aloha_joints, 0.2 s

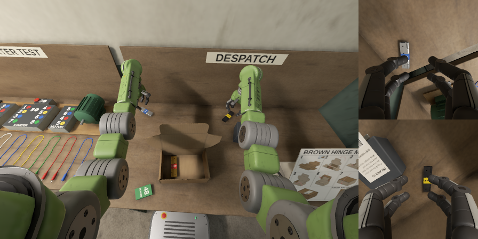R joints 10 35 42 25 40 -123 -15, 664 -305 944, 4 -5 -100, 67 74 -1, 37, tips 18 -26 147, 18 27 147, -18 27 146, -18 -26 147. L joints 6 41 36 25 39 -123 7, 679 271 949, 3 6 -100, -87 49 0, 37, tips 18 26 147, 18 -27 147, -18 -26 146, -18 26 146. Torso joints 721. Base. Camera 114 4 1560, 60 3 -80, 5 -100 0
[0.096, 0.707, 0.629, 0.444, 0.687, -2.154, 0.131, 0.29, 0.018, 0.026, 0.147, 0.018, -0.027, 0.147, -0.018, -0.026, 0.146, -0.018, 0.026, 0.146, 0.166, 0.617, 0.737, 0.431, 0.702, -2.145, -0.262, 0.29, 0.018, -0.026, 0.147, 0.018, 0.027, 0.147, -0.018, 0.027, 0.146, -0.018, -0.026, 0.147, 0.721, 0.000, 0.000, 0.000]

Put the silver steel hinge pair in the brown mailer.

[0.097, 0.695, 0.643, 0.449, 0.693, -2.163, 0.135, 0.29, 0.018, 0.026, 0.147, 0.018, -0.027, 0.147, -0.018, -0.025, 0.146, -0.018, 0.026, 0.146, 0.167, 0.604, 0.752, 0.436, 0.707, -2.153, -0.258, 0.29, 0.018, -0.026, 0.147, 0.018, 0.026, 0.147, -0.018, 0.026, 0.146, -0.018, -0.026, 0.147, 0.721, 0.031, 0.004, 0.000]
